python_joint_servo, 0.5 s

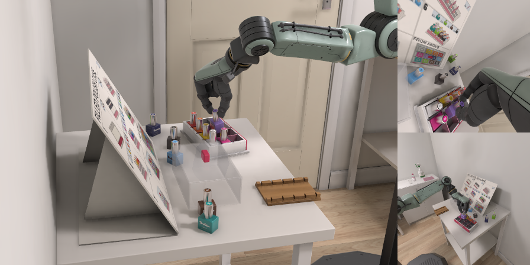R joints -7 2 98 -41 -89 52, 521 -80 108, -17 -19 -97, 61 -79 5, 4, tips 20 39 148, 22 70 150, 8 54 76, -13 51 67. Torso joints 798. Base. Camera 865 1152 632, -22 -88 -42, -97 23 2
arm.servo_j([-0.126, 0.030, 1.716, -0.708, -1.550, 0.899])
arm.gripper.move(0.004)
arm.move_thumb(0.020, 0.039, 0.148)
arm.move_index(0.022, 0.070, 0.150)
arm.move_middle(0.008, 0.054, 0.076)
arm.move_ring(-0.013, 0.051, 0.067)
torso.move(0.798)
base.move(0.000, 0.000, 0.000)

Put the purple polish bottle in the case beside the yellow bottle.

arm.servo_j([-0.137, 0.023, 1.683, -0.730, -1.513, 0.927])
arm.gripper.move(0.000)
arm.move_thumb(0.021, 0.048, 0.146)
arm.move_index(0.023, 0.062, 0.148)
arm.move_ring(-0.013, 0.050, 0.068)
